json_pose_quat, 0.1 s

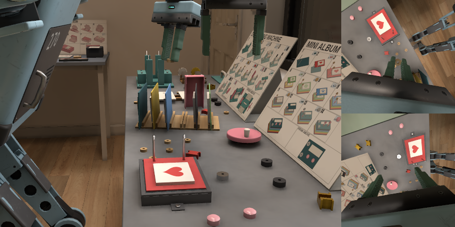R 489 -260 276, 0 0 -100, -100 0 0, 87. L 386 -98 244, -18 -20 -96, -73 68 0, 17. Base. Camera 314 -952 348, 8 96 -27, 100 -8 0
{"right": {"position": [0.489, -0.260, 0.276], "rotation": [0.002, 0.706, -0.708, 0.000], "gripper": 0.087}, "left": {"position": [0.386, -0.098, 0.244], "rotation": [0.123, 0.397, -0.908, 0.056], "gripper": 0.017}, "base": [0.000, 0.000, 0.000]}

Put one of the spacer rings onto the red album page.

{"left": {"rotation": [0.124, 0.398, -0.907, 0.057], "gripper": 0.000}, "base": [-0.014, -0.027, -0.001]}
